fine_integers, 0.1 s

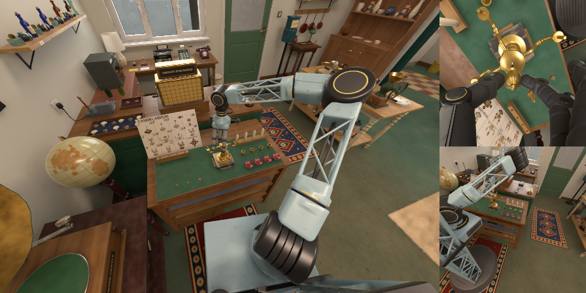R 651 90 262, -1 -2 -100, -94 35 1, 24, tips 0 -25 176, 30 95 176, 0 23 178, -30 102 174. Base. Head -8 49. Camera 17 192 910, 65 -9 -75, -14 -99 0
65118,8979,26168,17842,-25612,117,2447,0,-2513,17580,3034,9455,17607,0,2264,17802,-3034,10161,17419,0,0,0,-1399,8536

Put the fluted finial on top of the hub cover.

64891,8409,26005,17832,-25617,112,952,0,-1598,17283,3034,9462,17601,0,778,17313,-3034,10749,16965,2,-1,0,-1419,8543
